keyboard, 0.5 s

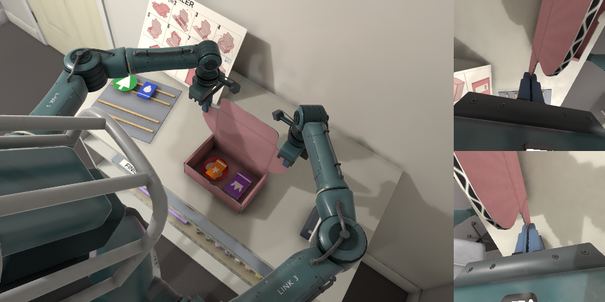R 249 789 458, 0 100 -1, 61 1 79, 2. L 8 788 643, 1 100 0, -62 1 -79, 2. Base. Camera 968, 8 85 52, 100 -9 0

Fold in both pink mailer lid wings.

R> a10 s9 e18 x2 L> a7 s12 q18 x2
